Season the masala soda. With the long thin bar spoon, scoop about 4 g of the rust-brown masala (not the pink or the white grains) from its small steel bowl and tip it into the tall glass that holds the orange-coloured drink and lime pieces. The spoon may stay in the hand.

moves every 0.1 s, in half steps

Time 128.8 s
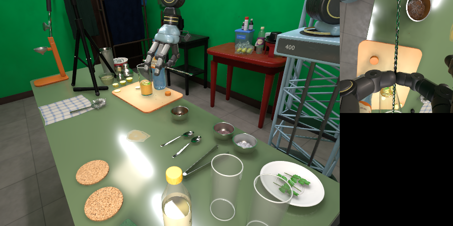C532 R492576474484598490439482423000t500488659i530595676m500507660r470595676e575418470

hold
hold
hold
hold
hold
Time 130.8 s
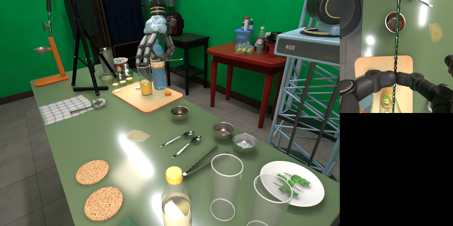C532 R485565470502594467420482443000t500488659i530595676m500507660r470595676e570422476

R447450498453538468500
R444454504452542475500
R443458512452544479500
R446462518457542480500
R460474516465532485500
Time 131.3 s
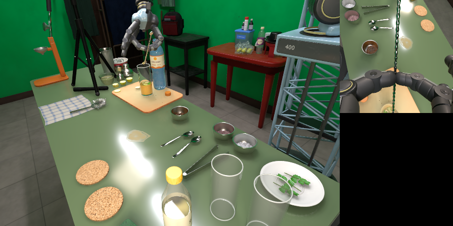C532 R472554471502574433403486482000t500488659i530595676m500507660r470595676e561433490

R474484514477522491500
R487492506
hold
R500500500498500500500
hold
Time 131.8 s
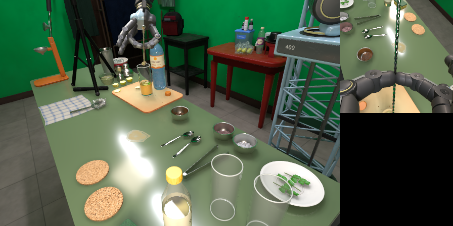C532 R469553472499569427401488490000t500488659i530595676m500507660r470595676e559437495

hold
hold
R501492494
R506486487
R522478469504494501500
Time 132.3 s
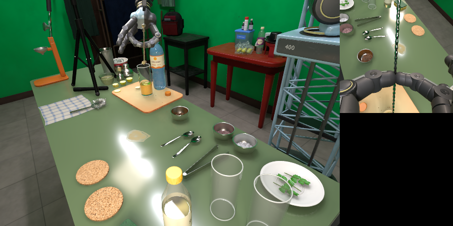C532 R470551471499569427401488490000t500488659i530595676m500507660r470595676e560436495

R539478450507488503500
R564484426511482505500
R582496411517478506500
R592504408519476505500
R589508414517476506500
